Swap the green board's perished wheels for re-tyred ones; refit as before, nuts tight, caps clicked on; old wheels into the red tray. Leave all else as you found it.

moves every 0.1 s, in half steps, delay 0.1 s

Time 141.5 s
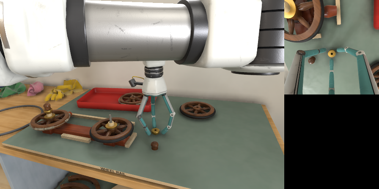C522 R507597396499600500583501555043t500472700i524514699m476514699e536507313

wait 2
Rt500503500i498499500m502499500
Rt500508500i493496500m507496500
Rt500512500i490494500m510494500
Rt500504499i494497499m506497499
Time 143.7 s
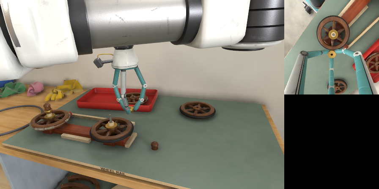C522 R484572393500600500506500600024t500482699i516510699m484509699e535499321

R450486493499458502500
R474498495499478502500
R488500496
hold
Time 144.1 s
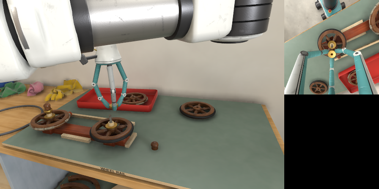C522 R473568392500600500476500597024t500482699i517509699m485510699e533498327

hold
R498498499500500500500i482489493m516489494
hold
hold
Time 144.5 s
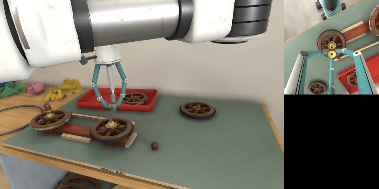C522 R473568392500600500475500597024t500482699i517509699m484509699e533498327

hold
hold
R490496493
R484498485
R480504483
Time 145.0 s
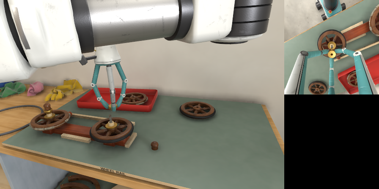C522 R472568391500600500475500597024t500482699i516509699m484509699e533498327

R482514484
R487520490
R494524495
R497526498
